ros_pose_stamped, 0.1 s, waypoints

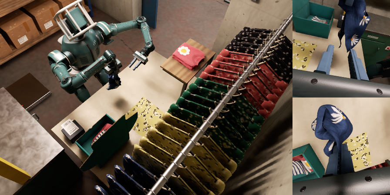R 422 -21 322, 3 10 -99, 9 99 10, 3. L 424 140 274, -1 -94 -33, -100 1 1, 30. Base. Camera 1166 -603 1501, -34 42 -84, 75 66 3
right_pose: {position: {x: 0.4215, y: -0.0205, z: 0.3218}, orientation: {x: 0.047, y: 0.998, z: 0.051, w: 0.013}}
right_gripper: {position: 0.0031}
left_pose: {position: {x: 0.4237, y: 0.1400, z: 0.2738}, orientation: {x: 0.577, y: -0.576, z: 0.406, w: 0.413}}
left_gripper: {position: 0.0299}
base: {forward: 0.0000, left: 0.0000, turn_left: 0.000}

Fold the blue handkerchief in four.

right_pose: {position: {x: 0.4193, y: -0.0228, z: 0.3217}, orientation: {x: -0.024, y: 0.997, z: 0.061, w: 0.026}}
right_gripper: {position: 0.0055}
left_pose: {position: {x: 0.4206, y: 0.1361, z: 0.2816}, orientation: {x: 0.580, y: -0.580, z: 0.401, w: 0.408}}
base: {forward: -0.0001, left: 0.0006, turn_left: 0.000}
